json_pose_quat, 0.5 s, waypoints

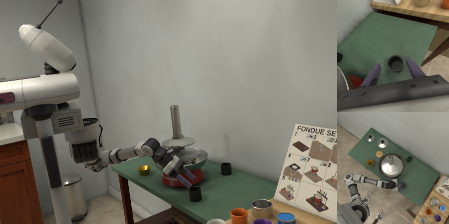R 644 -53 82, 57 -43 -70, -60 -80 0, 69. Base. Camera 124 -1309 652, 34 92 -19, 93 -36 -11
{"arm": {"position": [0.644, -0.053, 0.082], "rotation": [0.122, 0.874, -0.295, 0.367], "gripper": 0.069}, "base": [0.000, 0.000, 0.000]}

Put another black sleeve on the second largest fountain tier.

{"arm": {"position": [0.640, -0.053, 0.080], "rotation": [0.122, 0.874, -0.296, 0.366]}}
